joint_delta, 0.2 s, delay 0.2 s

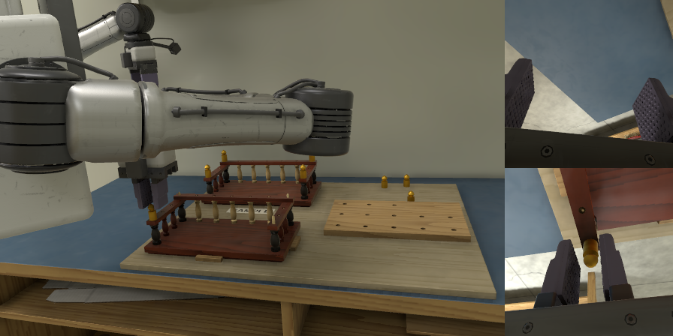R joints 81 4 -91 137 83 -95 88, 211 31 113, 0 0 -100, 71 -70 0, 22. L joints 153 85 -127 129 110 -106 46, 321 404 292, 0 0 -100, 0 -100 0, 94. Torso joints 262. Base. Camera 24 -777 379, 43 86 -26, 88 -46 -8

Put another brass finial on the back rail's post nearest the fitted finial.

R549491579502595479512500 B500500500
